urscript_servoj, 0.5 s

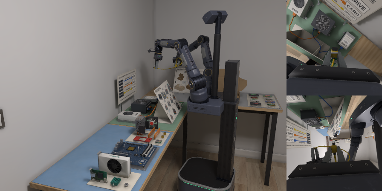R joints 7 20 -20 90 42 103 52, 405 -222 376, -14 91 -40, -99 -16 0, 17. L joints -43 44 -17 58 -14 87 70, 526 -7 376, 12 9 -99, 63 -77 0, 20. Torso joints 590. Base. Camera -501 2105 748, 47 -84 -26, -88 -48 -2
servoj([0.1292, 0.3524, -0.3467, 1.5655, 0.7351, 1.7945, 0.9134]) # right
rq_move(217) # right
servoj([-0.7591, 0.7662, -0.2889, 1.0100, -0.2450, 1.5118, 1.2289]) # left
rq_move(210) # left
set_torso([0.590])
set_base([0.000, 0.000, 0.0000])

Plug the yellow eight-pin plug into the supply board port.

servoj([0.1744, 0.5208, -0.3791, 1.5878, 0.6760, 1.7689, 0.9313]) # right
rq_move(255) # right
servoj([-0.5542, 0.9817, -0.2257, 0.8568, -0.1184, 1.4637, 1.1204]) # left
rq_move(255) # left
set_base([0.000, 0.000, -0.0001])
